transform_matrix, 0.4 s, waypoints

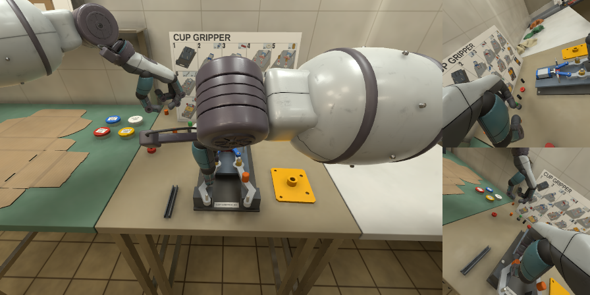R 600 40 73, 3 1 -100, 98 18 3, 1, tips 21 42 153, 24 72 155, 9 56 78. L 823 186 115, 0 0 -100, -57 82 0, 8, tips 24 -38 134, 26 -78 135, 8 -54 93. Base. Camera 265 2 394, 80 2 -60, 2 -100 0
right matrix: -0.176 0.984 0.031 0.600 0.984 0.176 0.012 0.040 0.006 0.032 -0.999 0.073; gripper: 0.001; thumb: 0.021 0.042 0.153; index: 0.024 0.072 0.155; middle: 0.009 0.056 0.078
left matrix: -0.819 -0.573 0.004 0.823 -0.573 0.819 0.000 0.186 -0.003 -0.002 -1.000 0.115; gripper: 0.008; thumb: 0.024 -0.038 0.134; index: 0.026 -0.078 0.135; middle: 0.008 -0.054 0.093
base: 0.000 0.000 0.000

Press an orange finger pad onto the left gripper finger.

right matrix: -0.175 0.984 0.027 0.601 0.985 0.175 0.011 0.040 0.007 0.028 -1.000 0.072; gripper: 0.004; thumb: 0.021 0.041 0.153; index: 0.024 0.075 0.155; middle: 0.009 0.055 0.079
left matrix: -0.819 -0.573 0.004 0.824 -0.573 0.819 0.000 0.186 -0.003 -0.002 -1.000 0.115; gripper: 0.009; thumb: 0.024 -0.037 0.134; middle: 0.008 -0.055 0.093
